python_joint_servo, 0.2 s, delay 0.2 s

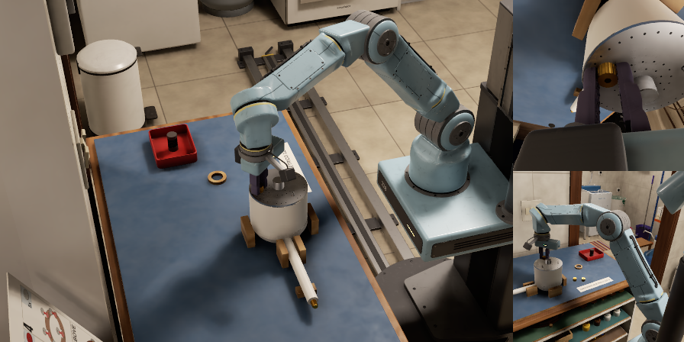R joints -15 33 13 70 -34 92 49, 593 221 1035, 1 0 -100, -75 -66 -1, 16. Torso joints 427. Camera 911 1550 2172, -18 -76 -62, -97 26 -3
arm.servo_j([-0.267, 0.576, 0.221, 1.223, -0.602, 1.611, 0.851])
arm.gripper.move(0.016)
torso.move(0.427)

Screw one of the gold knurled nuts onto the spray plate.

arm.servo_j([-0.370, 0.564, 0.019, 1.230, -0.482, 1.599, 1.634])
arm.gripper.move(0.000)
